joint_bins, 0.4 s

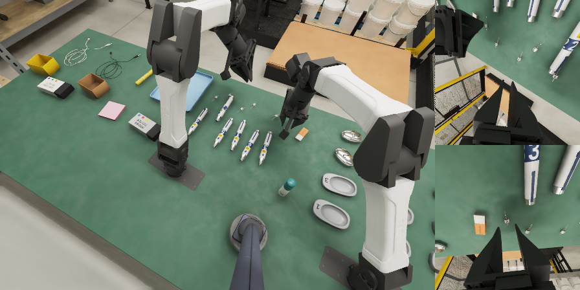R joints 46 46 57 65 98 34, 390 44 42, 25 5 -97, -20 98 0, 30. L joints -6 20 87 59 56 5, 439 239 124, 26 -54 -80, -2 83 -56, 15. Camera -103 35 629, 43 26 -86, 52 -85 0

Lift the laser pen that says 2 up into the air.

128 128 128 128 128 128 104 138 93 178 110 177 127 130
